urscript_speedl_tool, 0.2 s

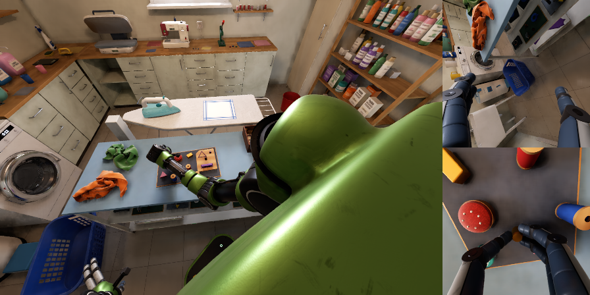R -319 813 491, 0 100 0, 7 0 -100, 9, tips 0 -14 146, 12 12 147, -12 12 147. L -417 714 -37, -59 69 42, 56 72 -41, 126, tips 0 75 145, 12 -74 147, -12 -74 147. Base. Head -48 52. Camera 855, 0 79 61, 100 0 0

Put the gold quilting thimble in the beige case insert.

speedl(in_tool([0.162, -0.065, -0.096, -0.02, -0.01, 0.03]), a=5) # right
rq_move(255) # right
set_thumb([0.000, 0.000, 0.000]) # right
set_index([0.000, 0.000, 0.000]) # right
set_middle([0.000, 0.000, 0.000]) # right
speedl(in_tool([0.000, 0.000, 0.000, 0.00, 0.00, 0.00]), a=5) # left
rq_move(0) # left
set_thumb([0.000, 0.000, 0.000]) # left
set_index([0.000, 0.000, 0.000]) # left
set_middle([0.000, 0.000, 0.000]) # left
set_base([0.000, 0.000, 0.00])
set_head([0.00, 0.00])
